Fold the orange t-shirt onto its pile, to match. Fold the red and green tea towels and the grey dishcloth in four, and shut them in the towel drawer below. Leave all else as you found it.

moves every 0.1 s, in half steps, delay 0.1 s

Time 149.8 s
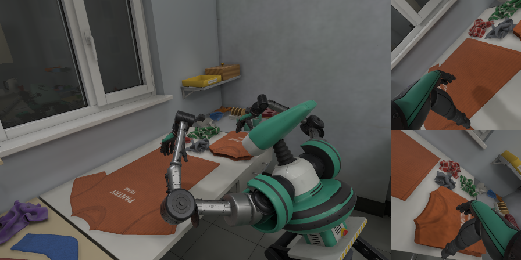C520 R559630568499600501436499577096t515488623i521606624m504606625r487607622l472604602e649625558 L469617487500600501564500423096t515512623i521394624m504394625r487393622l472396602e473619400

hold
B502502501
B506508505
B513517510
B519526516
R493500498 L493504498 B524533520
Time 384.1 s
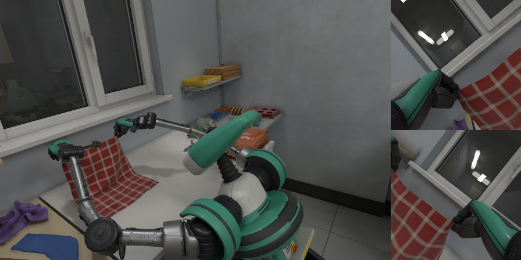C520 R389606534440577523429436528000t513544624i521550626m505552626r487547622l472549610e514619529 L348607482456577546553564444000t515449620i521443626m504449624r487451622l473449610e419632384

R532532477497504493500e525502520 L537532475493500494500
R537530473496504491500 L541530473493500492500
R539526472496504491500 L542526471493500492500
R539526472496504491500 L542526471493500492500
R539526472496504489500 L542524469493500492500
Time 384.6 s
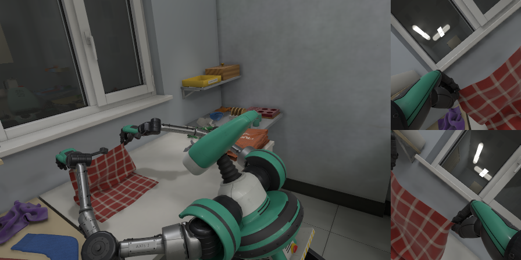C520 R397615528446581523426441532000t513544624i521550626m505552626r487547622l472549610e520620534 L358615475460582541556558441000t515449620i521443626m504449624r487451622l473449610e420635374

R538524470496504489500 L542524471493500492500e510500460
R538524470496504489500 L542524469493500492500
R538524470496504489500 L542522469493500492500
R537528473496504489500 L540526470493502492500
R535530474496502489500e514496508 L539530472491502493500
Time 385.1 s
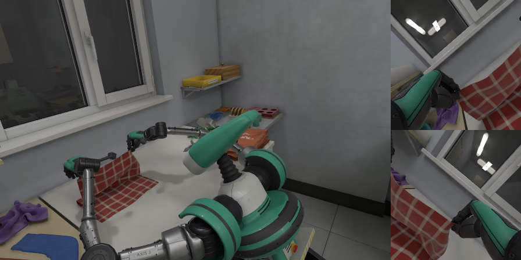C520 R408622521454586522422449537000t513544624i521550626m505552626r487547622l472549610e523621536 L369622467465586536560550438000t515449620i521443626m504449624r487451622l473449610e423636364

R533534474494502490500 L537534473490500491500
R534534476494504490500 L537536475492500490500
R531536475496504489500 L534536476493500492500
R529538476496504489500 L532540477493500492500
R526542479495504491500 L530542478493500492500
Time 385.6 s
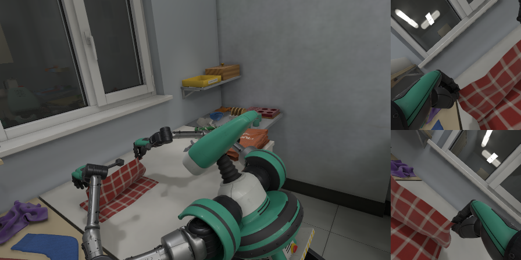C520 R416631514463591520419458541000t513544624i521550626m505552626r487547622l472549610e526622538 L378631461471591530563542434000t515449620i521443626m504449624r487451622l473449610e426638356

R524546484495502491500 L526544479493500492500
R522548485496502491500 L523546482493500494500
R520548484496504491500 L522548485493500494500
R516546485497504493500e501508502 L518546486493500494500
R513540489497502493500 L515540488493502494500
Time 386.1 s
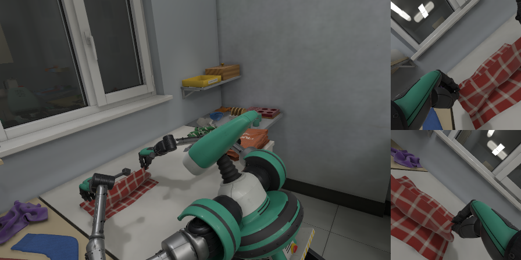C520 R422644510470594517418465545000t513544624i521550626m505552626r487547622l472549610e527626539 L385644456476594525565534432000t515449620i521443626m504449624r487451622l473449610e430639349

R510530494496502495500 L512530491
R507524495 L509522495497500497500
R504512499499502498500 L504512499
hold
hold
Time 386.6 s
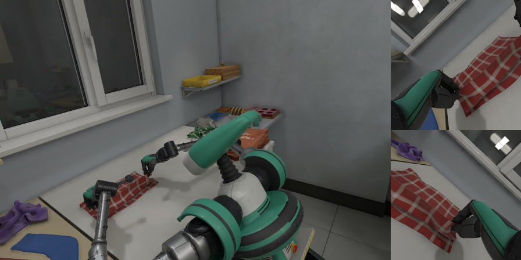C520 R424650509473595516417469547000t513544624i521550626m505552626r487547622l472549610e527627540 L387650454479595522565531431000t515448620i521443626m504449624r487451622l473449610e431640348

hold
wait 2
R498492501 L496492501501500502500
R493482505501498502500 L493482505
R488470509501498504500 L487470509503500503500e492494512
R483464513502498506500 L482464514506500504500e490488519
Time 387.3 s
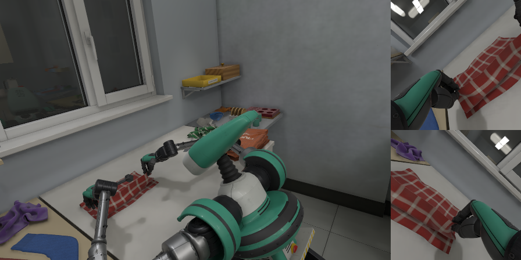C520 R423648510472595516417468546000t513544624i521550626m505552626r487547622l472549610e526627539 L386648455478595522565531431000t515448620i521443626m504449624r487451622l473449610e430639349

R480456516505498507500 L477456518506500504500
R477450518505496509500 L475450518507500506500
R476452520505496509500 L474450521507500506500
R473450523504498509500 L470450522507500508500
R473450523504498509500 L470450522507500508500
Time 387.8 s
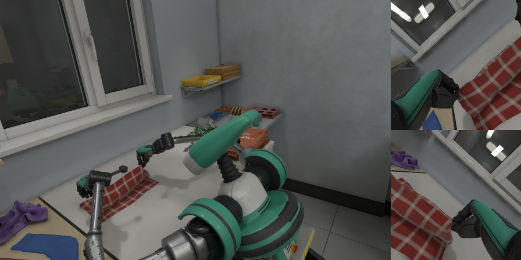C520 R417636514466592518418461543000t513544624i521550626m505552626r487547622l472549610e525623538 L379636460474593528564538433000t515449620i521443626m504449624r487451622l473449610e426637356

R472450522506496510500e495482493 L470450522507500508500
R472450522506496510500 L470450522508500510500
R471452524504496511500 L468452523510500509500
R471452526505496513500 L469452525510500509500e490486530
R470454527507496512500 L467454526510498509500
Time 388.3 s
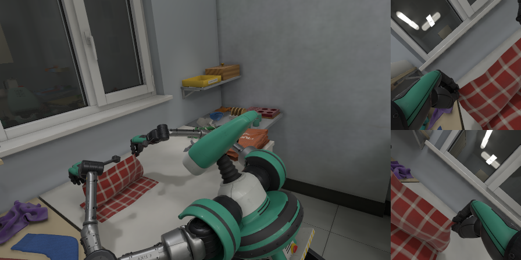C520 R409623520458588521421453539000t513544624i521550626m505552626r487547622l472549610e523620536 L371623466468588534560547436000t515449620i521443626m504449624r487451622l473449610e422636365

R467456526507496512500 L467458526510498509500
R465460526505496513500 L465460526510500509500
R463460531505496513500 L462460530511500511500
R462460534506494515500 L459460533511500513500
R460462535506494515500e484494487 L459464533511500511500
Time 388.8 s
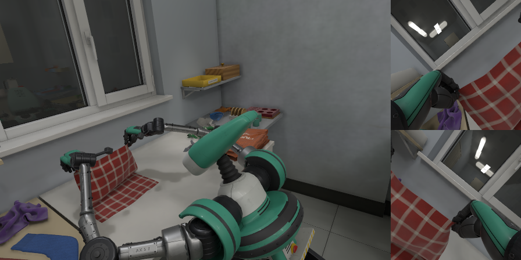C520 R399612528448582523425443533000t513544624i521550626m505552626r487547622l472549610e519619533 L361612474461582541557557440000t515449620i521443626m504449624r487451622l473449610e420634375

R458470535505494513500e481494484 L457468534510500509500
R460480535504496509500 L459478533507500508500
R463494531502498506500 L463494531
R471520524501500502500 L471520526500498500500
R484538515499500498500 L484540515497498497500
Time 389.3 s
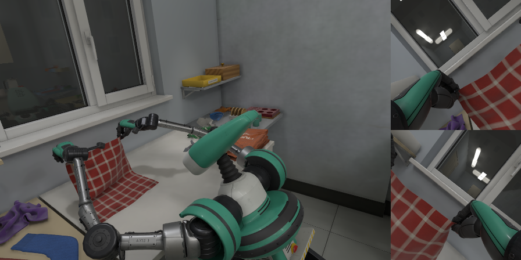C520 R389607536441577524428437529000t513544624i521550626m505552626r487547622l472549610e513619528 L350607482457578546553563443000t515449620i521443626m504449624r487451622l473449610e419632385

R507546497497502493500 L507548495494500496500
R529542480496502491500 L530542478493500494500
R540540470496502491500e532508526 L540540470493500492500
R541540467496504489500 L540540470493500492500
R538542470496504489500 L537542473493500492500e506508455
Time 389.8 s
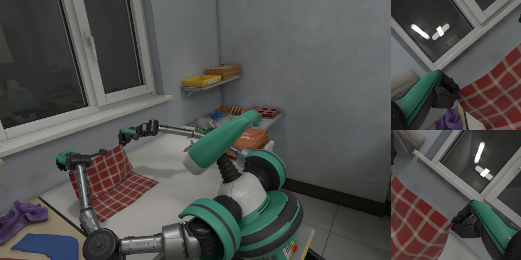C520 R393619533447582522425442531000t513544624i521550626m505552626r487547622l472549610e518622533 L355619479461582541556557440000t515449620i521443626m504449624r487451622l473449610e419637377

R533544470494504490500 L534542472493500492500
R534544472494504490500 L534542472490500491500
R534540472496504489500 L536542471490500491500
R536540471496504489500 L537540473492500490500
R534542472496504489500e516500509 L535542474493500492500
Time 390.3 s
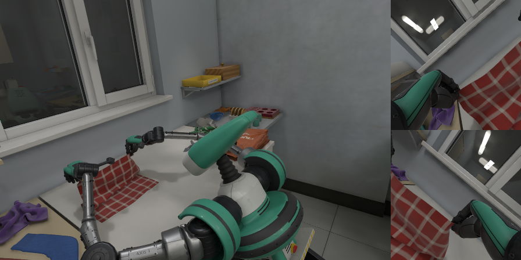C520 R403630526455587521421450536000t513544624i521550626m505552626r487547622l472549610e522626537 L364631472466587535560549437000t515449620i521443626m504449624r487451622l473449610e422639367

R534544472494504490500e514500508 L535542474493502492500
R534542472494504490500e509506507 L535542474491502493500
R536544471495506487500 L535544474490500491500
R534542472496506489500 L535544474492500490500
R534540472496504489500 L536540471493500492500
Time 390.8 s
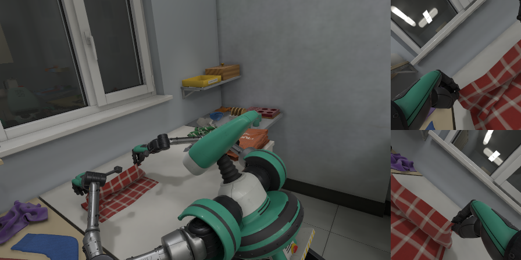C520 R412642519464591519419459542000t513544624i521550626m505552626r487547622l472549610e525627539 L373642465472592529563540433000t515448620i521443626m504449624r487451622l473449610e425641358

R537540473494504490500 L536538471493500492500
R533536474495504491500 L533536474493500492500
R526532477497504493500 L528532478493500494500
R519524482497502493500 L521524483494500496500
R515516488 L515516488497500497500
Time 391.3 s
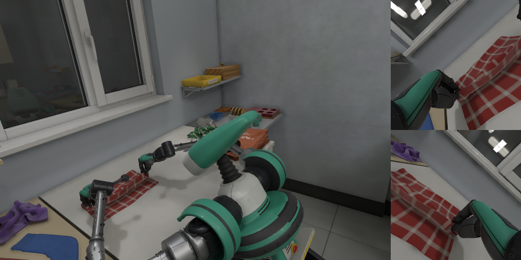C520 R420652513471594517418467546000t513544624i521550626m505552626r487547622l472549610e526630540 L382652458477595523565532431000t515448620i521443626m504449624r487451622l473449610e429641351

R509508495 L509508495
R504502499499500498500e502494499
hold
hold
hold
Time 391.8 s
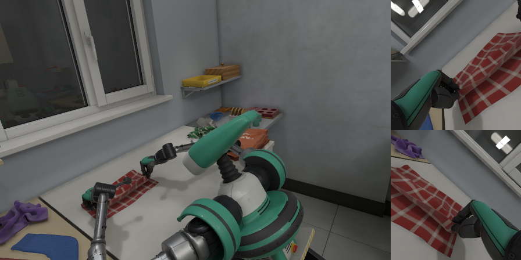C520 R421653511473595515417469547000t513544624i521550626m505552626r487547622l472549610e526630540 L383653457478595523565531431000t515448620i521443626m504449624r487451622l473449610e429641350

hold
L500498500
R501498497
hold
hold
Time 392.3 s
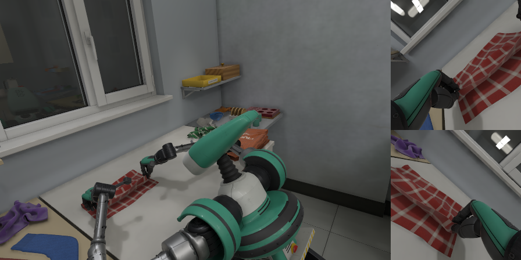C520 R421653511473595515417469547000t513544624i521550626m505552626r487547622l472549610e526630540 L383653457478595522565531431000t515448620i521443626m504449624r487451622l473449610e429641350

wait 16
R495490504501500502500 L497490503
R490480508501500504500 L490480508501500502500
R484468515504498505500 L483466513504500505500
R479458519505498507500 L479458517507500506500
R474448523505496509500 L474448521507500508500
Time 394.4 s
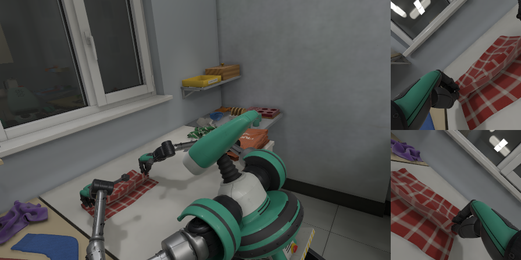C520 R418647514470594517418465545000t513544624i521550626m505552626r487547622l472549610e526628539 L380648460476594525565534432000t515448620i521443626m504449624r487451622l473449610e427640354

R469442525506496510500e495478493 L469442525507500508500
R468440527504496511500 L465438526509500507500
R468438527504496511500 L465438526510500509500
R468440527504496511500 L468440527510500509500e486486535
R467438526507496512500 L468440527508500510500e488482535
